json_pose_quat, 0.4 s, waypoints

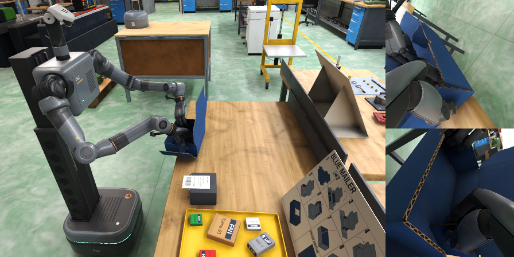R 625 -72 43, 46 -23 -86, 43 90 -1, 0, tips 15 40 122, 24 54 124, 6 52 124, -13 50 120. L 579 164 40, 32 7 -95, 9 99 10, 10, tips 17 -43 121, 26 -70 124, 6 -70 124, -15 -72 120. Base. Camera 763 -1159 843, -8 84 -53, 100 8 -4
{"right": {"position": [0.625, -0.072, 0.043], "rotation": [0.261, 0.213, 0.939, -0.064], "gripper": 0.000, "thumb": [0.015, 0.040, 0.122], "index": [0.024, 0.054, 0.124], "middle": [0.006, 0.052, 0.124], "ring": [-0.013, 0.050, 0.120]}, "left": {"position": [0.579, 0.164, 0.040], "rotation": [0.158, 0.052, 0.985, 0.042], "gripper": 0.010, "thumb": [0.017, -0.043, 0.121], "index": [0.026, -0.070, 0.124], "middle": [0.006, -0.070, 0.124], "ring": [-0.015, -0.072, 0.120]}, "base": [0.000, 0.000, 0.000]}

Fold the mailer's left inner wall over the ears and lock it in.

{"right": {"position": [0.624, -0.074, 0.024], "rotation": [0.247, 0.211, 0.943, -0.069], "thumb": [0.022, 0.072, 0.106], "index": [0.023, 0.036, 0.115], "middle": [0.006, 0.042, 0.119], "ring": [-0.013, 0.048, 0.119]}, "left": {"position": [0.581, 0.162, 0.038], "rotation": [0.156, 0.053, 0.985, 0.041], "gripper": 0.000, "thumb": [0.020, -0.062, 0.113], "index": [0.025, -0.060, 0.121], "middle": [0.006, -0.064, 0.122], "ring": [-0.015, -0.068, 0.120]}}
